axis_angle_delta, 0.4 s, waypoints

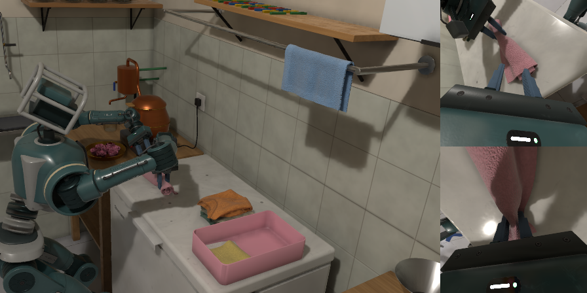R 458 -51 21, 1 1 -100, 100 -7 0, 20. L 461 137 82, 1 -77 -63, -50 54 -67, 38. Base. Camera -279 -1579 927, 51 77 -39, 85 -52 8

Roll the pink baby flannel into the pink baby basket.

right position: 0.0 0.0 -0.1; rotation: 0.57 0.42 0.70 0.1; gripper: 1.8
left position: 0.0 -1.0 0.1; rotation: 0.32 0.66 0.68 13.9; gripper: 4.8
base: 0.0 0.0 0.0
